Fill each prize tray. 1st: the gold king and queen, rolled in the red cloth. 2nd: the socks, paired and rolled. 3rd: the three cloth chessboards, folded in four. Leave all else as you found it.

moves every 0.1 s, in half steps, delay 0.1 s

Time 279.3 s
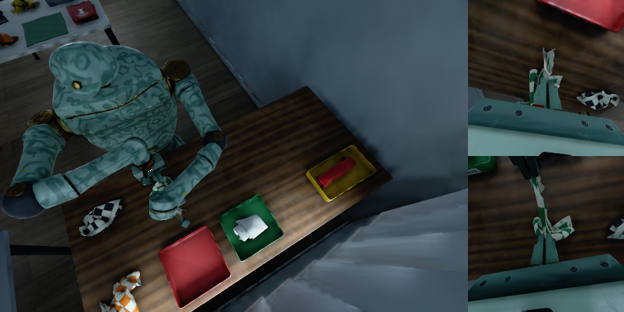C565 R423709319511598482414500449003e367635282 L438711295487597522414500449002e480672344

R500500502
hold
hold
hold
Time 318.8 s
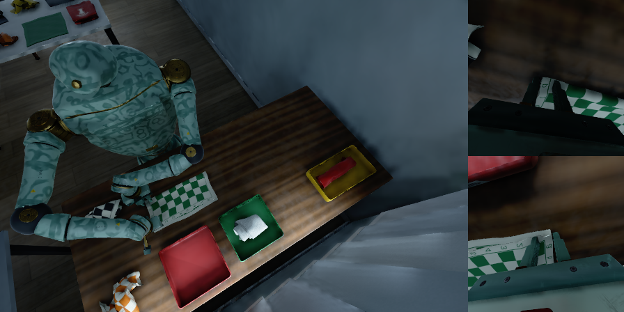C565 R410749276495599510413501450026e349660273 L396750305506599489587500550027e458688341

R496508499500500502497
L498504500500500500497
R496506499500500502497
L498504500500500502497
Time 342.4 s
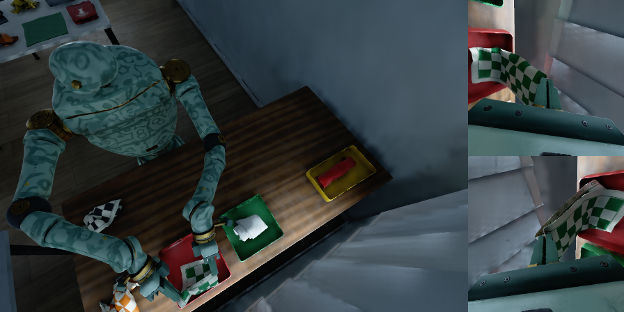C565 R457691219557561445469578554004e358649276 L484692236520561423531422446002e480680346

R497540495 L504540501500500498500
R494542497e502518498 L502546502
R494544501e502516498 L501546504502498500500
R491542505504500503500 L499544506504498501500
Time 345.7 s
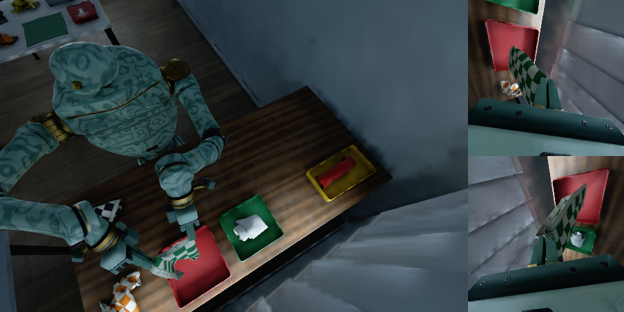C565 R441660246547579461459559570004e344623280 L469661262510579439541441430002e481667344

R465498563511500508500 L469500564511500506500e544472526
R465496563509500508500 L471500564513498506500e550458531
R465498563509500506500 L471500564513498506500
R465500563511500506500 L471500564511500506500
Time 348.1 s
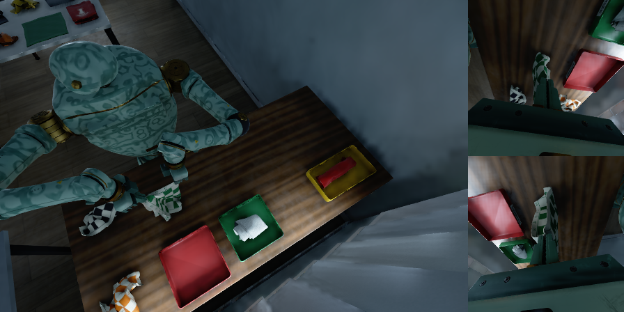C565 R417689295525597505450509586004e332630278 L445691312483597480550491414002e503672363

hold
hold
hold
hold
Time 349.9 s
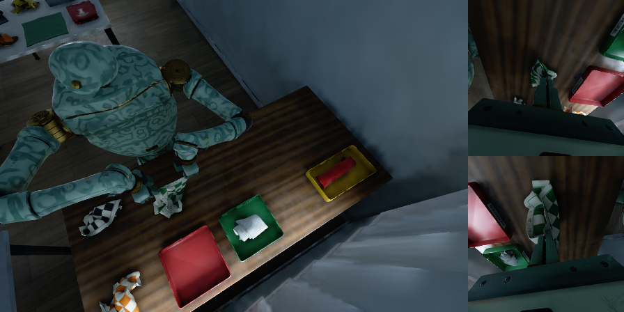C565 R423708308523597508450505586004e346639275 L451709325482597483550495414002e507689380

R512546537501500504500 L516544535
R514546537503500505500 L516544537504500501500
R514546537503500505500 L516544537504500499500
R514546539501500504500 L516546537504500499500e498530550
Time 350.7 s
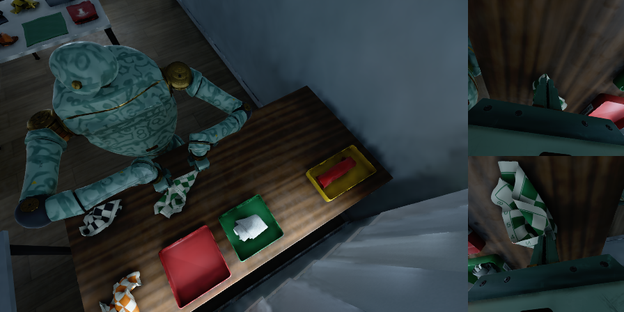C565 R430728323518598511449500586004e364656277 L458729340482598489550500413002e507701402

R517550533497500504500e532572516 L521546532503498496500
R517548533497500504500e531564519 L521548532503500496500
R515546529e529554521 L520544528
R509528518e518532513 L513528518
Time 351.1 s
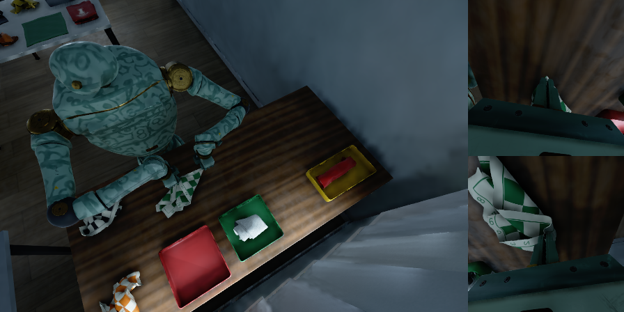C565 R434738330516598509450500586004e371670281 L462740346484598491550500413002e505705413

Re507512505 L505508507500500498500
hold
L500498500
R498500502
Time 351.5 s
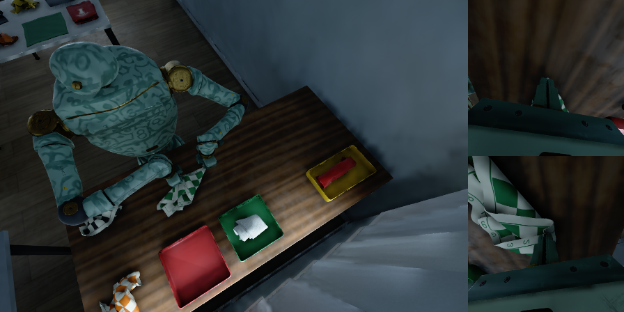C565 R435740331516598509450500587004e371672281 L463742348485598491550500413002e505705415

R498500502500500502527 L500498500500500498528
R498496500 L500494500
R498492500e498506502 L498490500500500500500
hold
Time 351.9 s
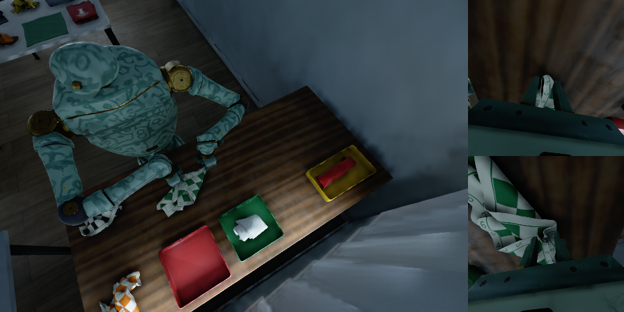C565 R435740331515598509450500587031e371672281 L463741348485599491550500413030e505705414

hold
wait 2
L500498500
hold
hold
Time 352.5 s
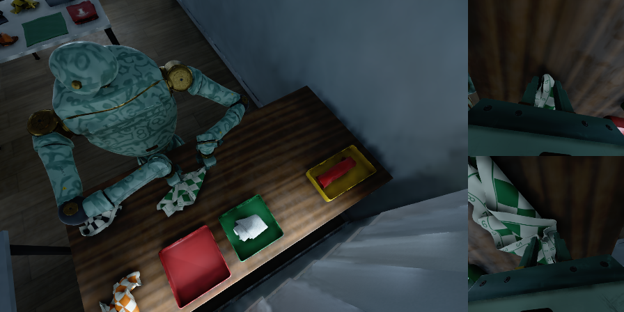C565 R435740331515598509450500587031e371672281 L463741348485598491550500413030e505704414

R490462488498490502500 L499478494500504498500
R480428474497478504500 L498460486503508496500
R473438465497472504500 L497456481503510496500
R471470465495468503500 L497466479503512496500
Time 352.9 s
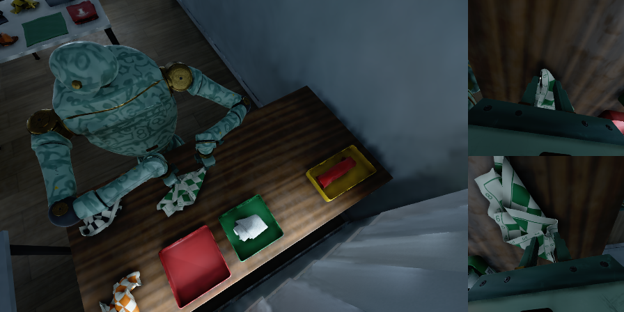C565 R431730327512599509439500579031e367664279 L463734345487599493546500411030e508701408

R472488463495466503500 L496476477500514498500
R472496461495464503500 L494486477500516498500
R468500460493462503500 L492492474500520498500
R468500460494462501500 L491494472500520498500
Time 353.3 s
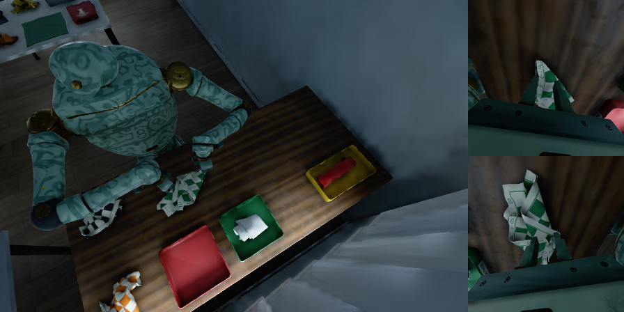C565 R426728319508599508422501563031e362660276 L462731341488599495536500407030e508699401

R468500460496462501500 L489494470500520498500
R469500458495462503500 L487494467500520498500
R467504456493462503500 L486494465500520498500
R467504454494462501500 L486496465498520498500e481506456
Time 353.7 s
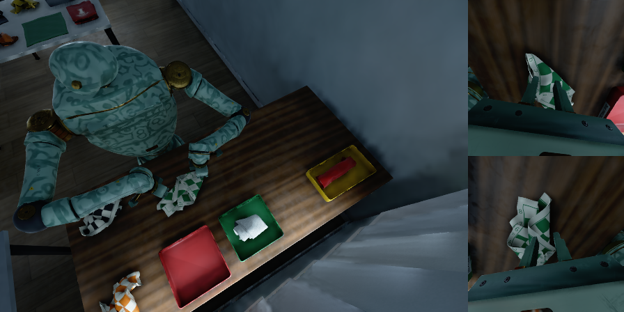C565 R419729310504600506407502538031e355656274 L460730334488599498522500402030e506699392

R465504454496462501500 L484496463498520498500e479508456
R464504451496462501500 L483496459500520498500e477502454
R464506449493462503500 L481496456500520498500e476500451
R462508449493462503500 L479498456498520498500
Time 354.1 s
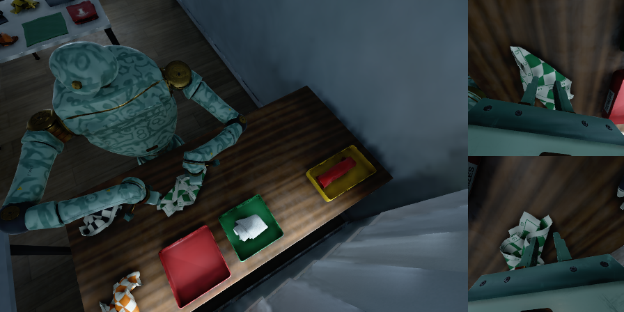C565 R411730298502600503400501506031e345651273 L456729324490599500504500400030e501699379

R462510449496462501500 L477498456498520498500
R464508449496466501500 L477498456500518498500
R475504467496478501500 L485498471500512498500
hold
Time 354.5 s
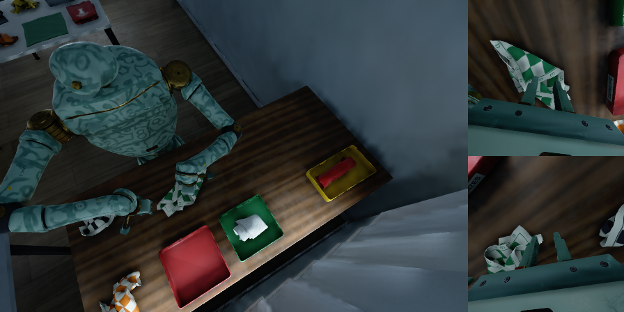C565 R404732289500600500401500484031e339650273 L452729316491600501492501400030e496699372

hold
hold
R506502501502514498500 L493500505498488500500
R510504502502528498500e506506499 L486502510498476502500
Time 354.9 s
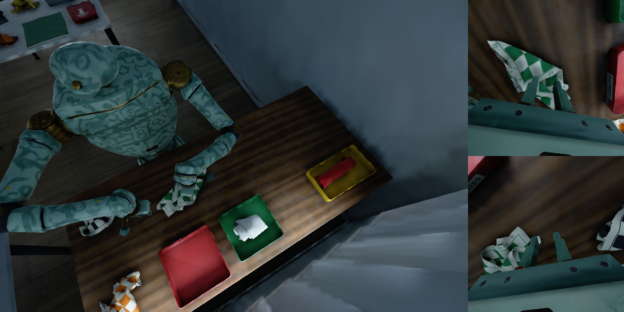C565 R404732289500600500401501486031e338650273 L451729315491600500494500400030e495699371

R512504502502534498500e508506499 L486502514500470502500
R514504500502534498500 L486502514500470502500
R512504500502534498500 L484502511500470500500
R512504502502534498500 L484504511500472500500
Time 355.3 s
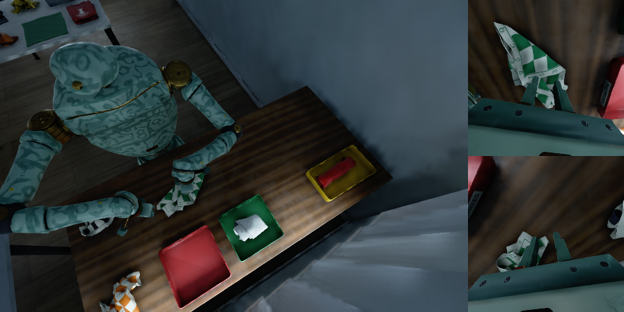C565 R407733289502600502401502512031e339652273 L448730318491600498517499401030e496699372

R512504502502534498500 L484502513500472502500
R512504500502534498500 L486502514500470502500
R512504500502534498500 L486502512500472502500
R512504502503534496500 L484502511500472502500
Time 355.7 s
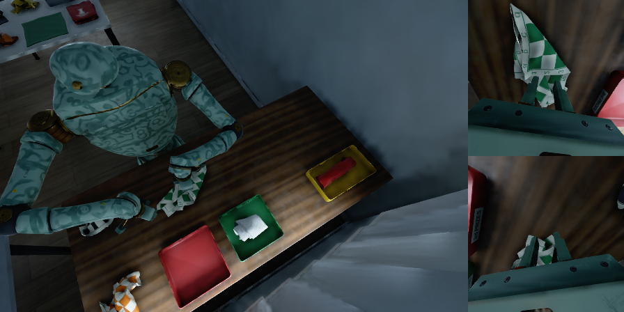C565 R410734289504600503407502537031e340655272 L445731321490599495538499407030e497698373

R512504500503534496500 L484502513500472500500
R512504500502534498500 L486502514500472500500
R514504500504534499500 L486502514500472502500e497504504
R514504500504532499500 L486502512500470502500
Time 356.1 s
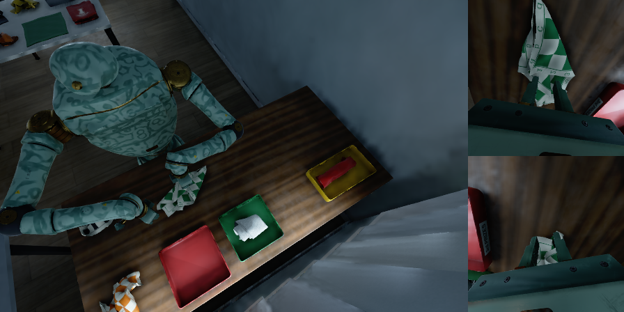C565 R412735289507600504420503559031e341658272 L442731323491599493557499418030e498698373

R512504502502532498500 L484504511500470502500
R512504502502534498500 L484504513500472502500
R512504500502534498500 L486502514500472500500
R512504500502534498500 L486502512500472500500
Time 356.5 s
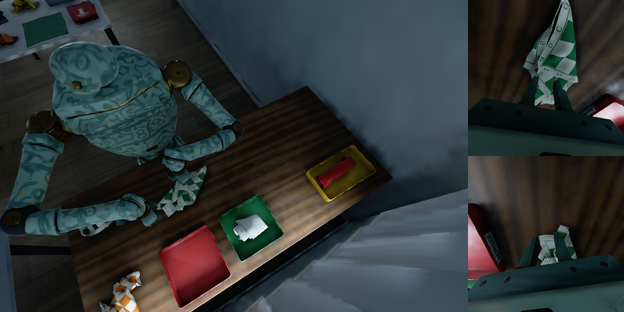C565 R415736289509600505435502576031e342661273 L439732326492599491571499430030e498698373

R512504500502534498500 L484502511500472502500
R512504500503534496500 L486502512500472502500
R512502500503532496500 L486502514500472500500e494502497
R512504500502534498500 L484502513498472500500
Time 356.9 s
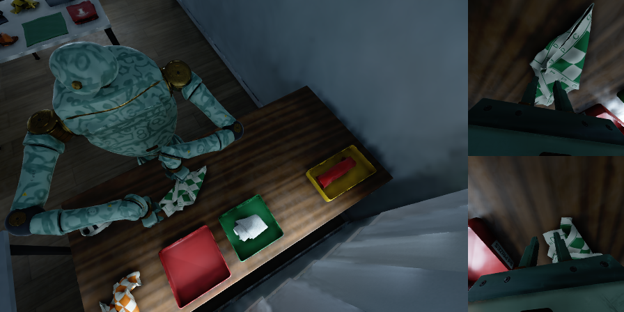C565 R418737288512599504459501591031e342664273 L435733328494599489586500449030e497697372

R512504500502534498500 L484502513498470502500
R512504500502530498500e506506501 L486502512500472502500
R508502501502518498500
L497500504500496500500
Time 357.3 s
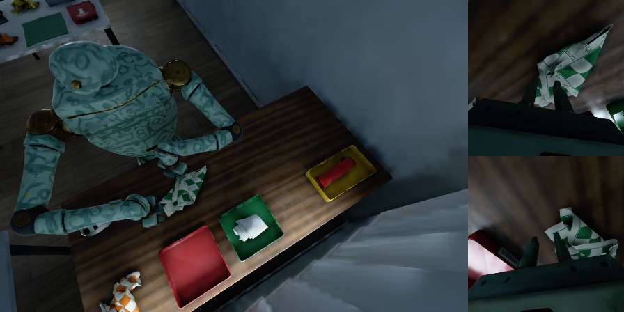C565 R420738288513599503478500597031e343666273 L432733330495599487594500465030e497697371

R500498500500502500500
hold
hold
R503512505500498502500 L504506499502498498493
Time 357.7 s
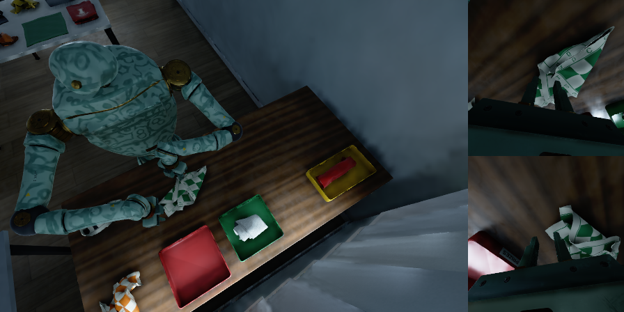C565 R421738288514599503479500598031e344666273 L432733331495599487594500466030e497697371

R507524507497500504500 L511514498506498499500
R509528506497500504500 L513516496506498499500
R509528506499500504500 L513516496506496499500
R509528508499500504500 L513516496505496497500
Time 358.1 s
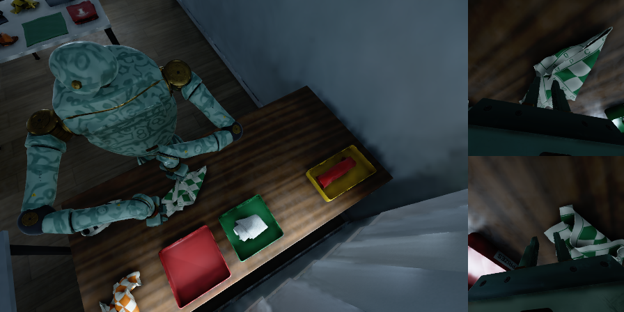C565 R422743289511599502479500598031e347668274 L435736330497599490595500467023e497697372

R507524505499500504500 L513514496505498497500
R506514503 L509508497502498498497
R502504502500500502500 L502502500502498500497
L498500502500500500500
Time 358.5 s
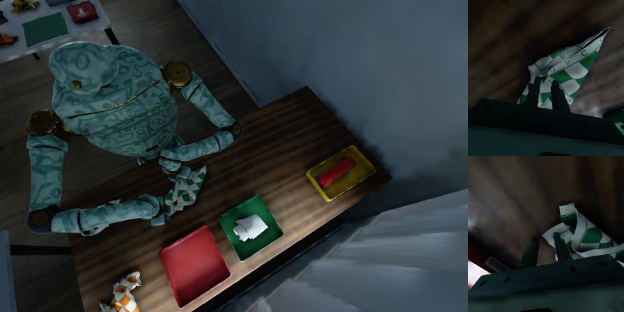C565 R424747290508600502479500598031e351671275 L437739329498600494595500470020e497698372

hold
hold
L500498500
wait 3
R496506499 L500512500
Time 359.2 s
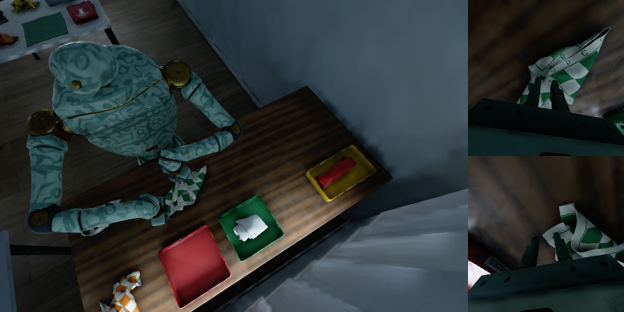C565 R424747290508600502479500598031e351671275 L437739329498600493595500469020e497698372

R494514499 L502526500
R496514499 L502530502
R498510502 L504526501e493526517
R500506502 L502516500
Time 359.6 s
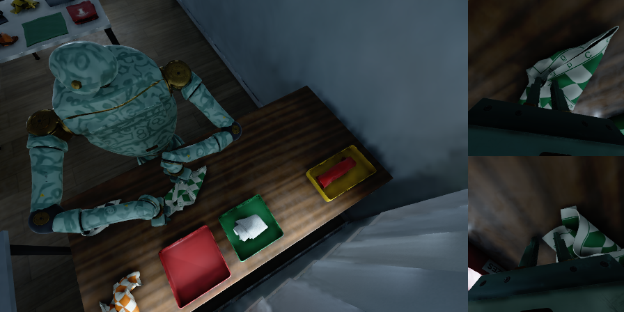C565 R423749290508600502479500598031e351672275 L437744329498600493595500469020e496701374

hold
hold
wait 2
R500506500498500500497 L500498500500500500497
hold
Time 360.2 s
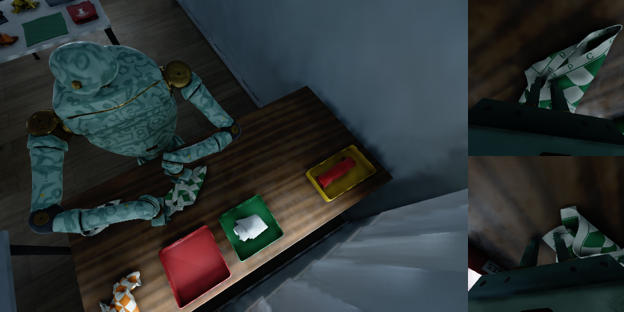C565 R423749290508600502479500598031e351672275 L437745329498600493595500469020e495703376

R500506500498500500497
L500500500500500500497
R500506500500500500497
L500500500500500500497
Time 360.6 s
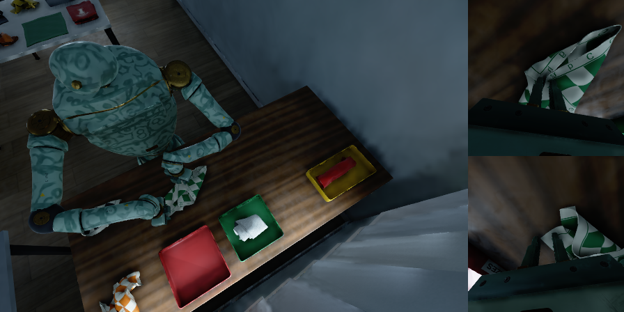C565 R423749290508600502479500598023e351672275 L437745329498600493595500469014e495703376

R500506500498500498497
L500500500500500500497
R498506498498500500497
L500500500500500500497
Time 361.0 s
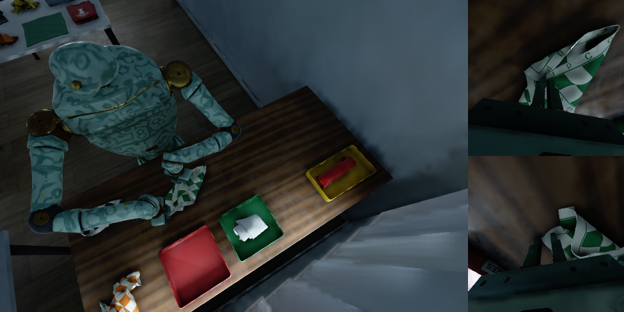C565 R423749290509600502479500598017e350673275 L437745329498600493595500469006e495703376

R500506498498500500497
hold
R500506500500500500497
hold
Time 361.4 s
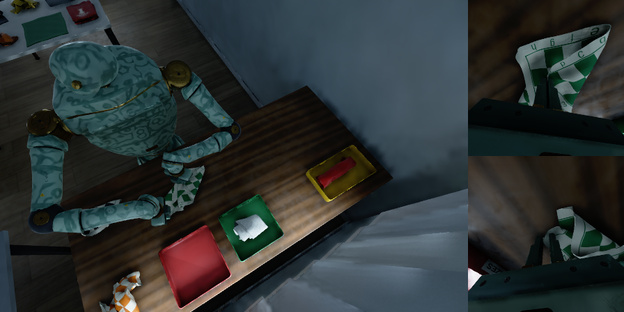C565 R423749290509600502479500598012e351673275 L437746329498600493595500469002e495703376

R500506498498500500497
hold
R498506500498500500497
hold
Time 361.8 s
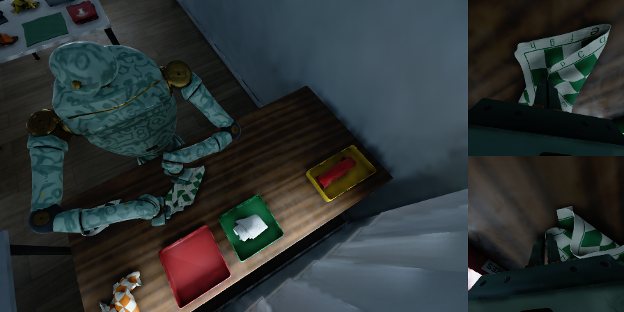C565 R423749290508600502479500598003e351672275 L437745329498600493595500469002e495703376

R498506500500500500500
hold
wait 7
L500500498
hold
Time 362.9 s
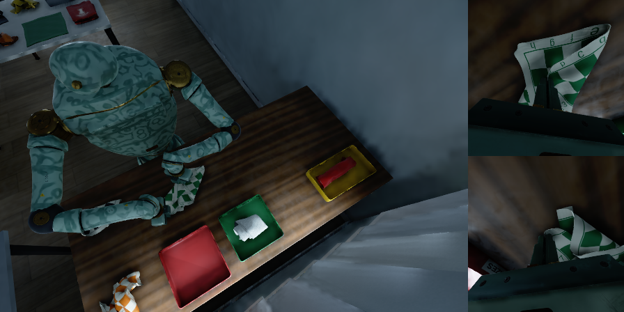C565 R423749290509600502479500598003e351672275 L437746329498600493595500469002e495703376

hold
hold
R496478497500496498497 L506468501498508502500
R494448497500492498500 L514438500493516503500
R493432495498490498500 L518428499489520502500
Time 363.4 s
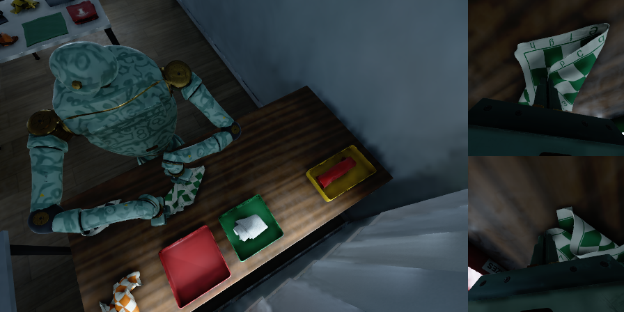C565 R423746290509600502477500597003e349669274 L438741329497600492594500465002e498699375

R492432497499490496505e481454493 L518432499490522500500
R489434494495486493500 L519436497490524498500
R487434492491482492500 L521440493489524494500e518470501
R485436491489480492500 L524442492489524494500
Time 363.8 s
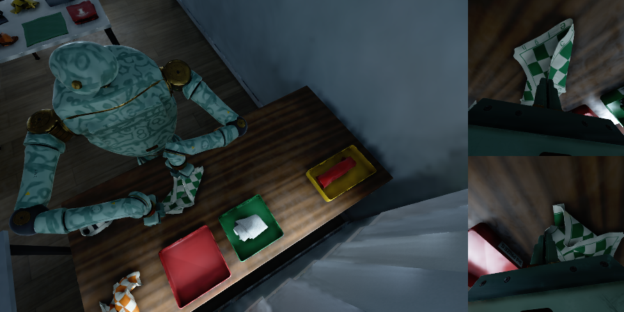C565 R420732288513599500468504595003e343660273 L443727328495599485587496450002e503691375

R483436491487480492500 L526444492489524494500
R481438491488480490500 L526446492489522494500
R479438490488480490500 L524446490487522494500
R479438490489480490500 L524446488487524494500
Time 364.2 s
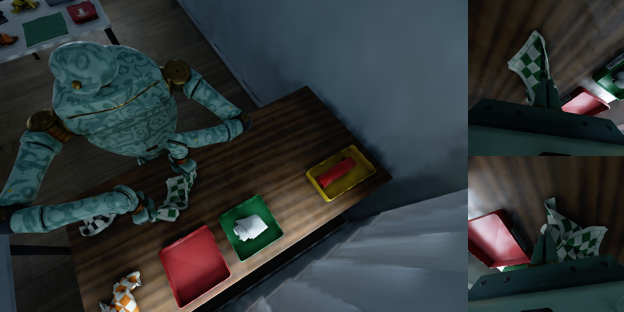C565 R417720287520598494457514589003e337654273 L447716326496597478578489438002e506686376

R481438491489480492500 L524448488487524494500e511484508
R483440491487480492500 L524448488487522494500e509486508
R485440491487480492500 L522446488489522492500e510482504
R488440490487482492500 L520446487489522490500
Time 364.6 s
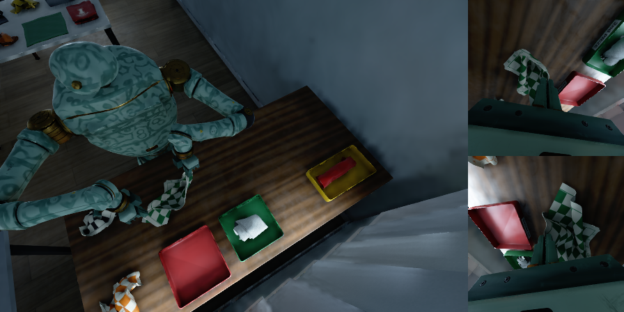C565 R413705284529595488444527578003e325646274 L454703323496595468564478426002e510681378

R488440488487482492500 L520446487488522490500
R489442490485480493500 L520448487488522488500
R491442490485480495500e474470512 L522446488488522488500
R491442490485482495500e476470512 L520446487488520488500
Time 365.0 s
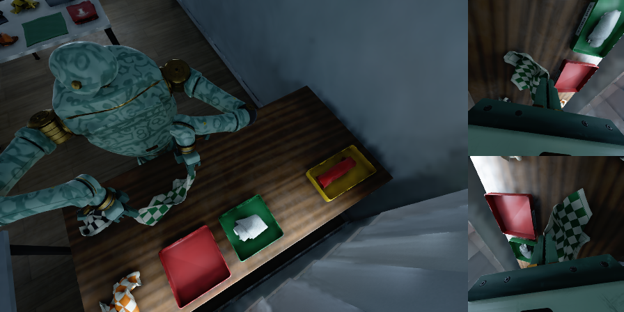C565 R411694282535592484436536568003e320642276 L458693321497592461550468420002e511677378

R491442490485482495500 L520448487488520488500
R491444492485480493500 L519448485488522488500
R493444493485480493500 L519448485486522489500e499492496
R493444491485482495500 L519448485486520489500e497496493
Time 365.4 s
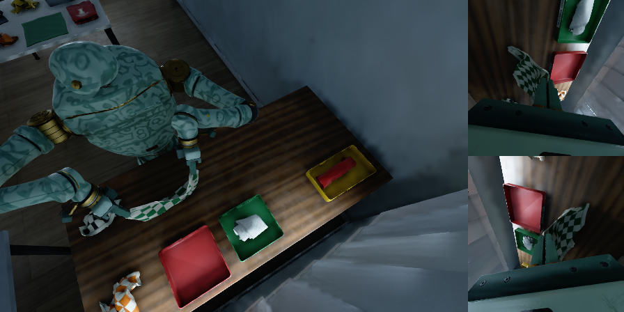C565 R409681280541589479429546553003e314637279 L462682317498589454534457416002e512672378

R493444491485482495500 L519448485488520488500e497492491
R495446493485482493500 L517448485488522488500e496490489
R495450495485482493500 L515452484488520488500e496492489
R496468497490488496500 L510470491
